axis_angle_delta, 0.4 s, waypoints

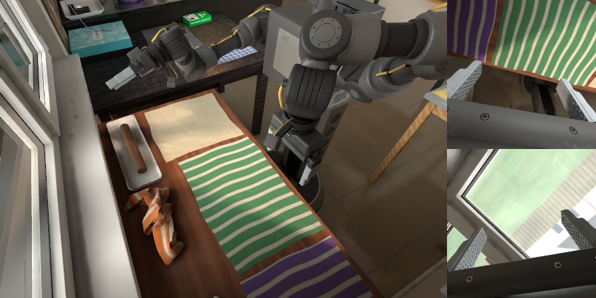R 751 -60 1201, 95 6 -30, 12 82 56, 110. L 474 364 1138, 0 0 -100, 0 -100 0, 110. Camera 783 602 1606, -32 -57 -76, -86 51 -1

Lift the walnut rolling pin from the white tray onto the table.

right position: -0.3 -2.4 -12.2; rotation: 0.53 0.64 -0.56 44.4
left position: 0.0 0.0 0.0
